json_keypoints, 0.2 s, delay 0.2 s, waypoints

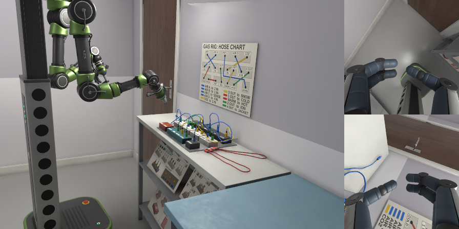R 598 -154 1047, 71 65 -26, -10 45 89, 16, tips 0 -18 130, 12 17 131, -12 16 131. L 359 341 1058, 11 33 -94, 48 -84 -24, 16, tips 0 17 130, 12 -16 131, -12 -16 130. Base. Camera -299 -1572 1334, 54 80 -24, 83 -55 3
{"right": {"points": [512.8, -232.5, 1077.5, 600.2, -162.5, 1030.7, 596.7, -145.9, 1063.0], "thumb": [0.0, -17.5, 129.5], "index": [11.5, 16.6, 130.6], "middle": [-11.5, 15.6, 130.6]}, "left": {"points": [346.0, 301.7, 1170.2, 367.4, 326.0, 1053.2, 349.9, 356.4, 1061.9], "thumb": [0.0, 17.1, 129.8], "index": [11.5, -16.0, 130.7], "middle": [-11.5, -16.1, 130.5]}, "base": [0.0, 0.0, 0.000]}

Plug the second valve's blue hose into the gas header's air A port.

{"right": {"points": [559.2, -217.3, 1098.5, 626.3, -141.7, 1031.3, 613.4, -117.3, 1055.9], "thumb": [0.0, -17.6, 130.0], "index": [11.5, 16.4, 130.6], "middle": [-11.5, 16.1, 130.1]}, "left": {"points": [345.8, 302.8, 1170.3, 367.4, 326.3, 1053.2, 349.9, 356.8, 1061.7], "thumb": [0.0, 17.6, 130.0], "index": [11.5, -15.5, 131.1], "middle": [-11.5, -15.3, 130.9]}, "base": [0.1, 0.0, 0.001]}
